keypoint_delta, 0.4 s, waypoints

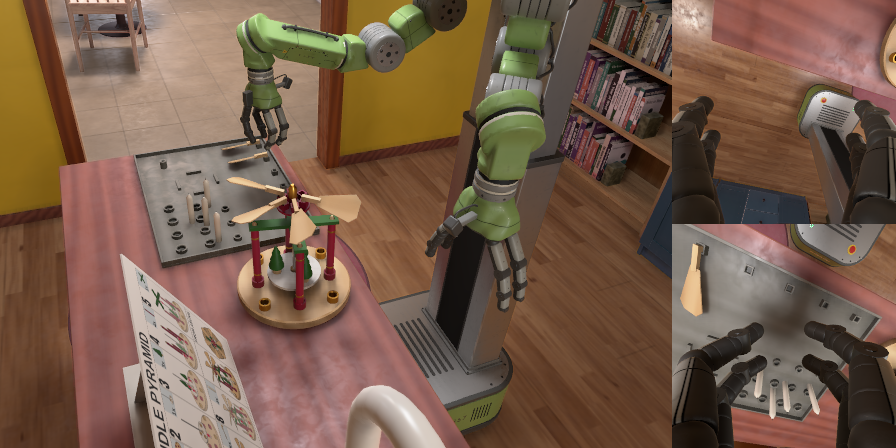R -141 717 1266, 4 100 -5, 73 -7 -68, 37, tips 19 -26 147, 18 27 147, -18 26 147, -18 -26 147. L 240 601 675, 0 100 -1, -62 0 79, 126, tips 18 74 147, 18 -74 147, -18 -74 147, -18 74 147. Base. Camera 879, 3 61 79, 100 -4 0

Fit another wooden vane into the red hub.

R459578638529498515487500496t500500500i500500500m500500500r500500500 L500500500 B500500500
